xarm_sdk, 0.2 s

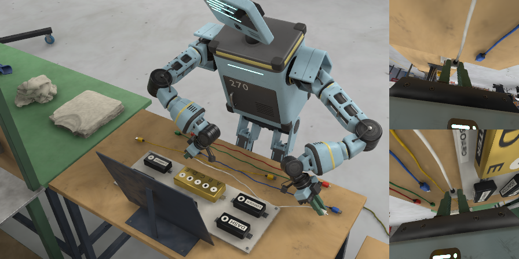R 413 -130 63, -1 -59 -80, 100 -3 1, 17. L 417 490 69, 1 64 -77, -100 -1 -3, 17. Base. Camera 1568 840 1419, -61 -48 -63, -57 82 -8
right.set_servo_cartesian([413.4, -129.6, 62.9, 179.6, 36.4, 88.3])
right.set_gripper_position(129)
left.set_servo_cartesian([417.3, 490.5, 68.8, -178.0, 39.8, -88.1])
left.set_gripper_position(129)
base.move(0.0, 0.0, 0.0)

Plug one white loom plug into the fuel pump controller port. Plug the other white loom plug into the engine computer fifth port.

right.set_servo_cartesian([429.5, -122.7, 100.7, 179.3, 29.3, 87.1])
right.set_gripper_position(0)
left.set_servo_cartesian([423.8, 456.3, 108.6, -176.5, 33.4, -85.3])
left.set_gripper_position(4)
base.move(-0.2, -0.1, 0.0)
